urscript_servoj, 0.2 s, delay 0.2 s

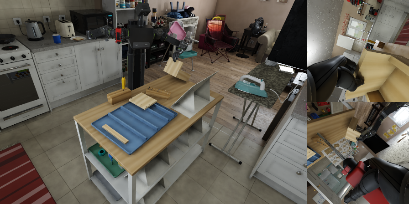R joints 137 96 -113 127 -67 27 75, 488 -288 1218, 100 5 -4, -5 99 -10, 31, tips 13 -3 105, 21 44 100, 4 38 100, -12 40 99, -24 48 90. L joints 43 63 -37 109 86 -34 -40, 582 221 1024, 63 -18 -76, -35 80 -48, 8, tips 13 -29 104, 20 -50 105, 5 -50 104, -8 -34 48, -18 -34 43. Torso joints 691. Base. Camera 2029 -510 1646, -77 29 -57, 30 95 7
servoj([2.3900, 1.6712, -1.9791, 2.2156, -1.1687, 0.4730, 1.3171]) # right
rq_move(156) # right
set_thumb([0.013, -0.003, 0.105]) # right
set_index([0.021, 0.044, 0.100]) # right
set_middle([0.004, 0.038, 0.100]) # right
set_ring([-0.012, 0.040, 0.099]) # right
set_little([-0.024, 0.048, 0.090]) # right
servoj([0.7452, 1.0932, -0.6387, 1.9003, 1.4937, -0.5873, -0.6954]) # left
rq_move(229) # left
set_thumb([0.013, -0.029, 0.104]) # left
set_index([0.020, -0.050, 0.105]) # left
set_middle([0.005, -0.050, 0.104]) # left
set_ring([-0.008, -0.034, 0.048]) # left
set_little([-0.018, -0.034, 0.043]) # left
set_torso([0.691])
set_base([0.000, 0.000, 0.0000])

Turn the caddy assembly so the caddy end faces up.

servoj([2.3901, 1.6711, -1.9784, 2.2127, -1.1670, 0.4775, 1.3174]) # right
rq_move(203) # right
set_thumb([0.010, 0.023, 0.108]) # right
set_index([0.016, 0.032, 0.093]) # right
set_middle([0.005, 0.031, 0.095]) # right
set_ring([-0.009, 0.032, 0.093]) # right
set_little([-0.020, 0.042, 0.087]) # right
servoj([0.6836, 1.1241, -0.5550, 1.9050, 1.7124, -0.4584, -0.8105]) # left
rq_move(255) # left
set_thumb([0.020, -0.069, 0.077]) # left
set_index([0.016, -0.026, 0.093]) # left
set_middle([0.004, -0.030, 0.092]) # left
set_ring([-0.009, -0.035, 0.047]) # left
set_little([-0.018, -0.034, 0.044]) # left
